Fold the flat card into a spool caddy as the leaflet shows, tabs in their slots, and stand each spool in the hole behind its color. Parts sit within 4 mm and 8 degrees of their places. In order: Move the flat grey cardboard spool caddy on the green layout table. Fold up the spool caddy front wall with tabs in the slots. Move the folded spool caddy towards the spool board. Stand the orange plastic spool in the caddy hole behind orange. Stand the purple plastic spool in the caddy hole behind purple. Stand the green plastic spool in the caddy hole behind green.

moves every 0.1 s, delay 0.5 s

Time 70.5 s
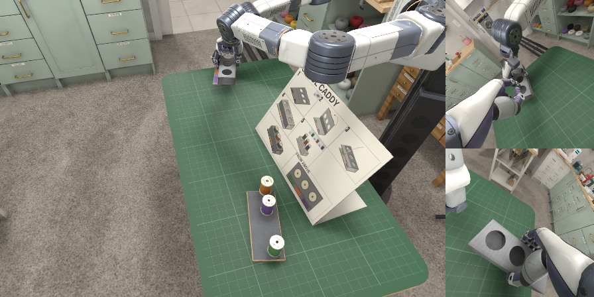C550 R503682519514599500401514502067t516506625i521588626m504587625r487586622l473586610e594621556 L509651474506600493512492401000t533422594i529390621m505460564r490462559l478462555e558591391

Lt494544530i497502502m500491540r500500502
Rt498517499r501496500 Lt489570528i496503503m500459556r500499504l501500502
Lt487566513i497504502m502436544r500498506
Lt488546498i498503501m501446518l501499504
Lt493524495m500472502r500499503l500499503
Lm500490499
hold
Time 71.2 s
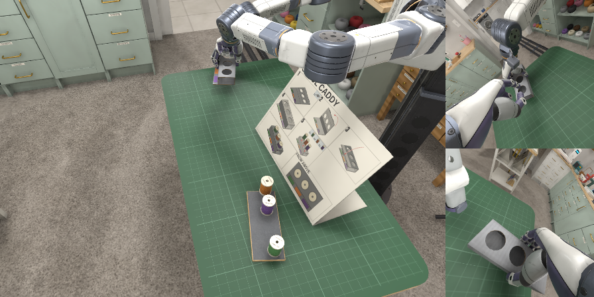C550 R503682519514599500401514502067t516506625i521588626m504587625r487586622l473587610e594621555 L509651474506600493512492401000t531439612i527391622m505462582r490462559l478462555e558591391

hold
R500498500 L500497500
R500491500e500491500 L500491500e500490500
R500482500e500482500 L500482500e500481500
R500476500e500475500 L500476500e500475501
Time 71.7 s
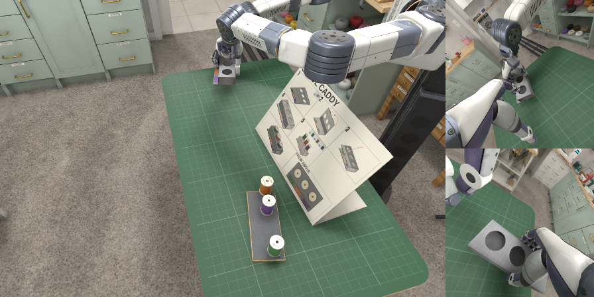C550 R503682519514599500401514502067t516505624i521587626m504587625r488586622l473587610e594621555 L509651474506600493512492401096t516511623i524398626m506395625r490460566l478461559e558591391

R501477500e500477500 L501477500e500477501
R500483500e500482500 L501483500e500483500
Re500490499 L500492500
hold
R500500500
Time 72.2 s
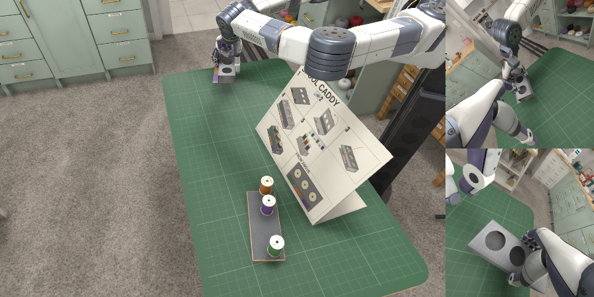C550 R503679519514599500401514502067t516505624i521587626m504587625r488586622l473587610e594618556 L509648474506600493512492401096t515513623i524398626m506394625r490460566l478461559e558588391

hold
hold
hold
B500500504
B500500514
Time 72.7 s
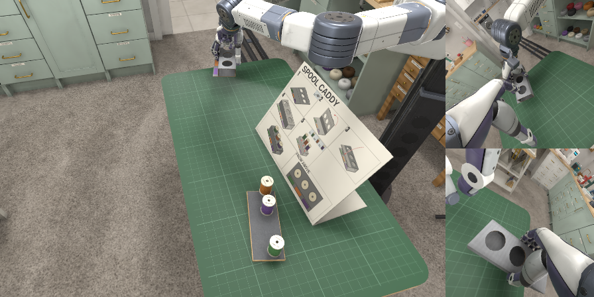C550 R503672519514599500401514502067t516505624i521587626m504587625r488586622l473587610e594611555 L509641474506600493512492401096t515513623i524398626m506394625r490460566l478461559e558581391

B500500529
B500501543
Rt500518499i499492500 B500501556
B499501566
B499501574
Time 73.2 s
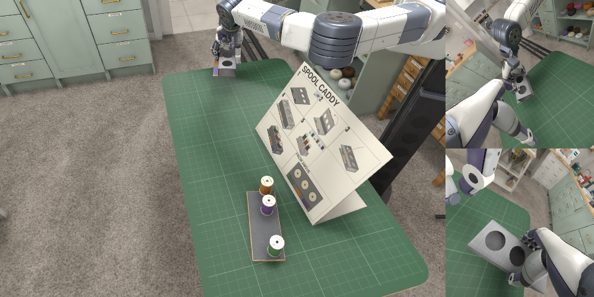C550 R503672518514599500401514501067t516505624i521587626m504587625r488586622l473587610e594611555 L509641474506600493513492401096t515513623i524398626m506394625r490460566l478461559e558581391

B499501577
B500501578
B500501577
B500501571
B499501563
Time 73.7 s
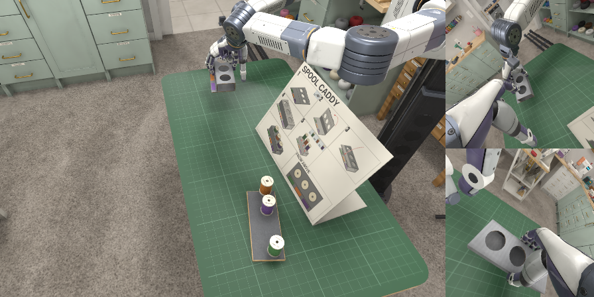C550 R498672491514599502402514485067t516506624i520587626m504587625r488586622l473588610e583611542 L512641448507600494528492404096t515513623i524398626m506394625r490460566l478461559e573581374

B500501553
B500501541
B500501527
B500500512
hold
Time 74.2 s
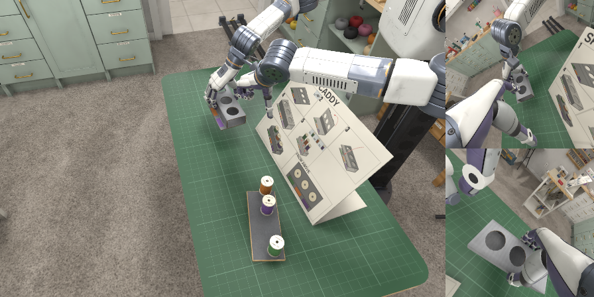C550 R501672443513599506410515460067t516506624i520587626m504587625r488586622l473588610e569611515 L526641406509600497553493416096t515513623i524398626m506394625r490460566l478461559e605581351

hold
hold
hold
hold
R500504503500504500500 L500502499t500489502i500508500m500511500
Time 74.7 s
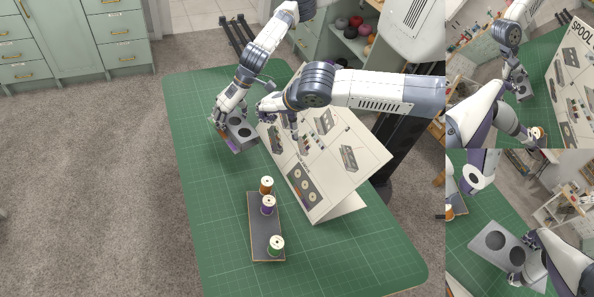C550 R507672421512599508416514448067t516506624i520587626m504587625r488586622l473588609e564611501 L536641387509600498564493423096t515513623i524398626m506394625r490460566l478461559e622581343

R500509507500509500500 L499503499500499500500t500488501i500510500m500512500
R500516513500515500500 L499506498500498501500t500486500i500509499m500512500
R501519514500518500500 L499509496500498501500t499489500i500509499m500512500
R501522516500520500500 L500512494500497501500t499488500i500511500m500512500
R501521515500521500500 L499512493500497501500t500494500i500506500m500505500
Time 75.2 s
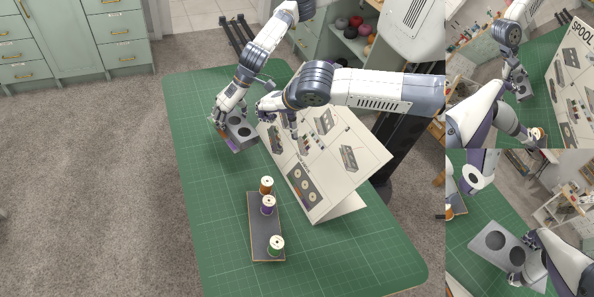C550 R507672422512599508416514448067t516506624i520587626m504587625r488586622l473588609e564611502 L536641388509600498563492423096t515513623i524398626m506394625r490460566l478461559e622581344

R500521516500521500500 L499512493500497501500t500496500i500504500m500505500
R501521516500521500500 L499512494500497501500t500498500m500502500
R501521516500520500500 L498512495500497501500t500492500i500504500m500505500r500499498l501499499
R501521514500518500500 L498511495500497501500t500498500i500502500m500501500r500499500l501500500
R500518510500513500500 L498511494500497501500t500501500i500499500r500500501
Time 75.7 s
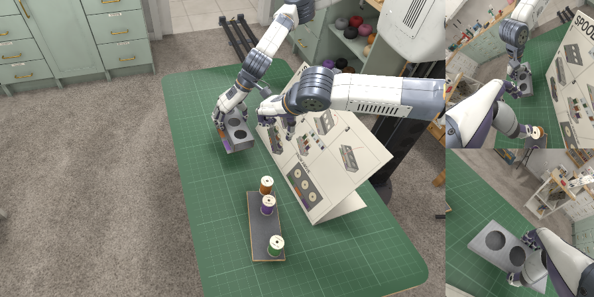C550 R508679427513599504406514469067t516506624i520587626m504587625r488586622l473588609e565614504 L536644386508600498566493425064t515493624i524415625m506414625r490460566l478461559e622582343

R500515505 L499512494500497501500
R500511502501502500500 L499512494500497501500i500499500
R501508500t500513500i500494500m500494500r500497500 L499512494500497501500
R501505500t500504500i500498500m500498500r500499500l500501500 L499512493500497501500
Rt500499500i500501500m500501500r500501500 L499512494500497501500
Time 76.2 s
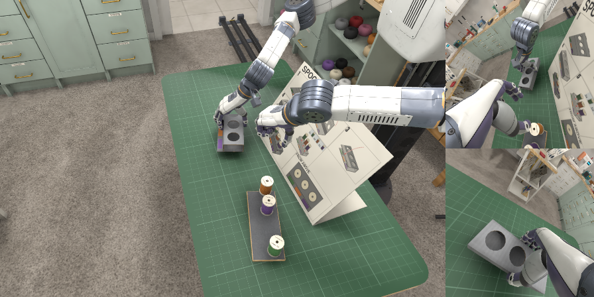C550 R508689434514599499401514502067t516506624i520587626m504587625r488586622l473588609e567620505 L535650384507600498569494428050t515485624i523420625m506420625r490459565l479461559e623585343

Rt500497500i500503500m500503500r500504500l500503499 L498511494500497501500
Rt500496500i500505500m500505500r500505500l500504498 L498511494500497501500
R500498500t499490500i500510500m500511500r500511500l500508497 L499512494501497501500
R500494500t499493500i500508500m500509500l499507497e497494502 L499512494501497501500
R499485500i500504500m500505500l499507497e494490505 L499512494500497502500
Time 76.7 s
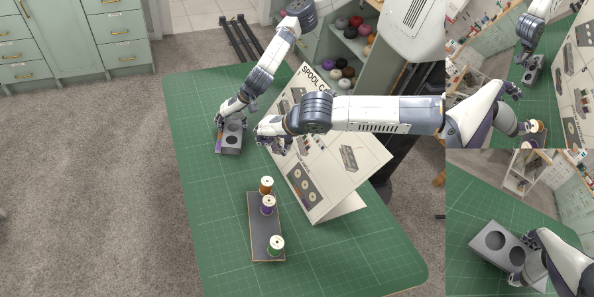C550 R508694436514599499401514508068t516505624i521588626m504587625r488586622l473589609e568622504 L534656381505600499573495432054t515488624i524419625m506419625r490460566l479461559e624587342

R499475500 L498512494
R499464504 L499513495500497501500
R498457509 L498511495500497501500
R496460522 L499511495500497501500
R493467536 L499512494500497501500
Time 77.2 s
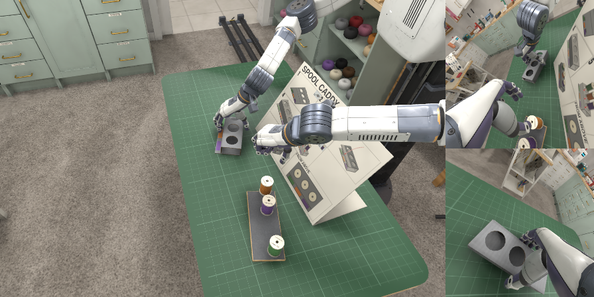C550 R508693436514599499401514507089t515495625i521598626m504598626r487597622l473595607e568622504 L534661378504600500576497435054t515488624i524419625m506419625r490460566l479461559e624589342

R491476547e490488549 L499512494500497501500
R490479552e493488551 L498511495500497501500
R490481555e496488552 L499511495500497501500
R490482554 L499511495
R490481555 L499509495500498501500
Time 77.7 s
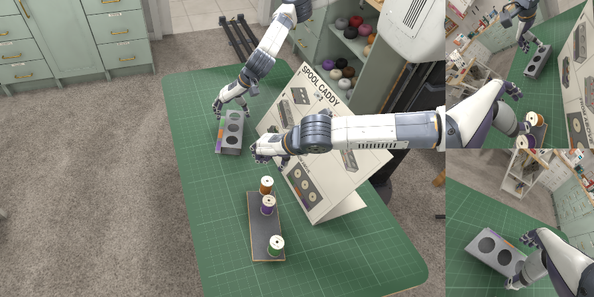C550 R507677439514599499401514507089t515495624i521599626m504599626r488599622l473598606e563615512 L533667375502600500579498439054t515488624i524419625m506419625r490460566l479461559e625592342

R490481554 L499506497
R490482553
R491484549e508489539
R493487538
R495491526
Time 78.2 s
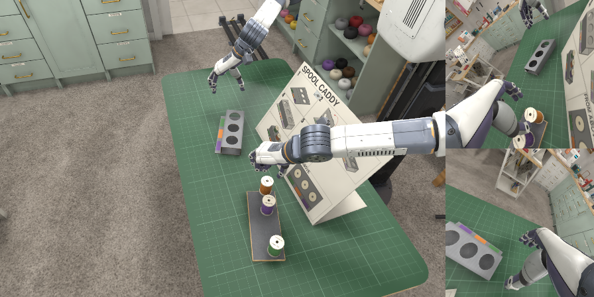C550 R503667463514599499401514508089t515495624i521599626m504599626r488599622l473598606e560610535 L532672372500600500582500443054t515488624i524419625m506419625r490460566l479461559e625594342

R497495512
hold
hold
hold
L500509499
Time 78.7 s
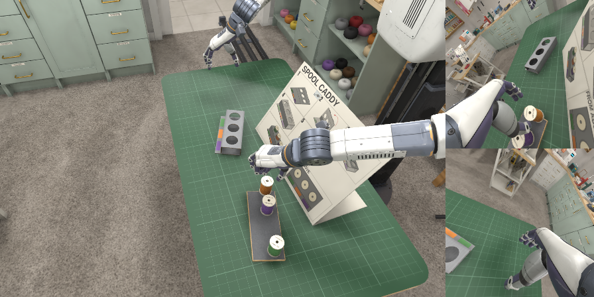C550 R498659487514599499401514508089t515495624i521599626m504599626r488599622l473598606e563606555 L532674372500600500582500443054t515488624i524419625m506419625r490460566l479461559e625595342

L500518499
L501525499
L500524499t500494500i500506500m500506500
L500521499t500488500i500512500m500512500
L500516500t500488500i500512500m500512500
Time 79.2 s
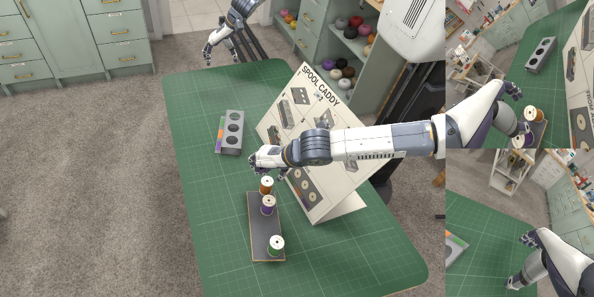C550 R498658490514599499401514507089t515495624i521599626m504599626r488599622l473598606e564605557 L532674372500600500582500443054t515488624i524419625m506419625r490460566l479461559e625595342

L501509500t500489500i500512500m500512500
Lt500499500i500503500m500505500
L501502500t501493498i499502499m500501499r500500499l500500499
Lt502484496i499505498m500504497r500500497l500500498
Lt503480495i499508498m500507497l501500497
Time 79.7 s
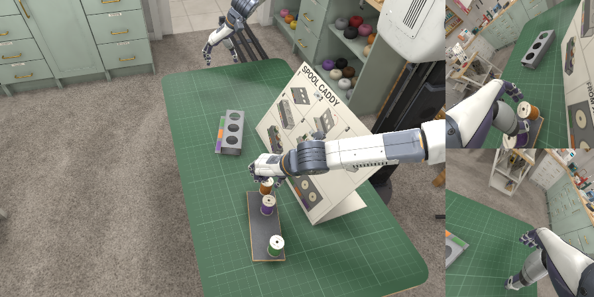C550 R497658490514599499401514508089t515495624i521599626m504599626r488599622l473598606e564605557 L532683371500600500582500443043t515482624i524425625m506425625r490460566l479461559e623600344

Li499510497m500508497r500500497
L500501500t502481495i499512497m500510497r500500497l501499497
Lr500500497
Lr500500497l500500498
L500500500r500500497l500500498
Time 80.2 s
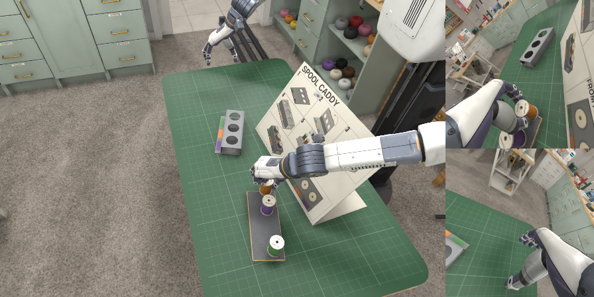C550 R498658490514599499401514508089t515495624i521599626m504599626r488599622l473598606e564605557 L532685371500600500582500443031t515477624i524430625m506431625r490460565l479461559e623601344

L500498500
L500492500
L499483501t502487497i498508498m499506498r500499498l500499498
L497475507
L494470515500501499500m500506498
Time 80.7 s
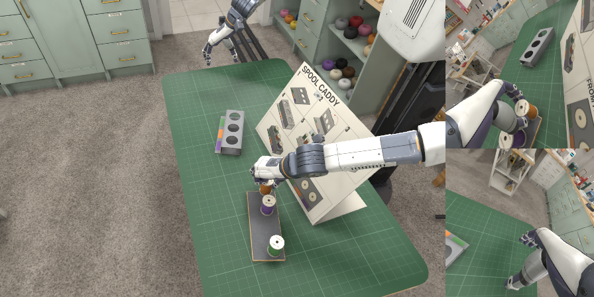C550 R498658490514599499401514508089t515495624i521599626m504599626r488599622l473598606e564605557 L532685371500600500582500443030t515476624i525431625m507432625r490460560l479461554e623601344

L489471527500502497500t501486497r499499499l500499499
L483475538500504496500
L479483548500505495500
L477489553500505495500r500498499e462492526
L477494555500505494500e461493531
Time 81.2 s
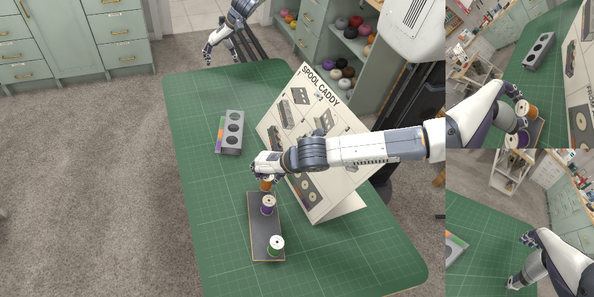C550 R498658490514599499401514508089t515495624i521599626m504599626r488599622l473598606e564605557 L532679373500600500582500443031t515477624i524431625m506432625r490459557l479459551e623598343

L476497555500505495500
L477499555500505495500
L477502554500505495500
L478503552500505495500
L480506548500505496500
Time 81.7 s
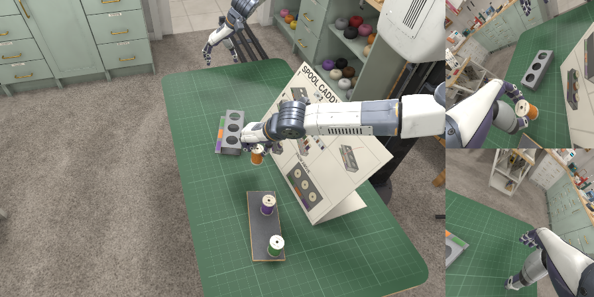C550 R497658490514599499401514508089t515495624i521599626m504599626r488599622l473598606e564605557 L523670392507600500578495438031t515477624i524431625m506432625r490458556l478458551e612593350

L482508543500504497500
L484510539500504497500
L487510532500503497500
L491507523500502498500
L494504513500501499500
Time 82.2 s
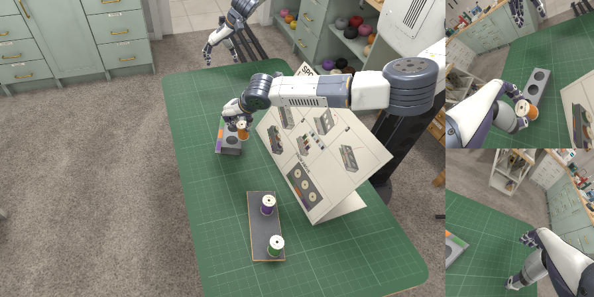C550 R497658490514599499401514508089t515495624i521599626m504599626r488599622l473598606e564605557 L513670418516599499572488432031t515477624i524431625m506432625r490457556l478458550e594594369

hold
L499500501
hold
hold
L500506499
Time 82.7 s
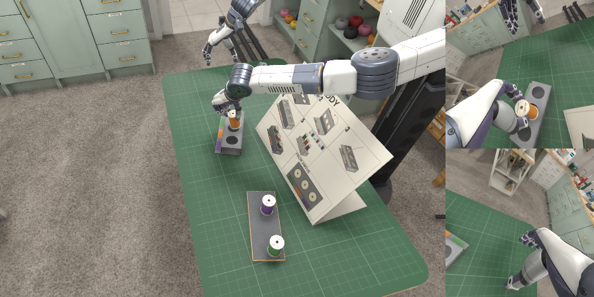C550 R497658490514599499401514508089t515495624i521599626m504599626r488599622l473598606e564605557 L507674433521598498568484428031t515477624i524431625m506432625r490457556l478458550e585599387

L500511497501500499500
L500512498
L498508499
L496504501
L496503501
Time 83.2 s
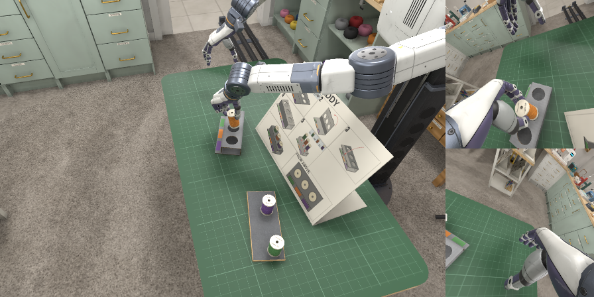C550 R497658490514599499401514508089t515495624i521599626m504599626r488599622l473598606e564605557 L506674434521598498568484428031t515477624i524431625m506432625r490457556l478458550e584600389

L499503500500500504500
L502504499500500507500
L506507498501500512500t500486497
L508509499502500514500
L508514499502500512500
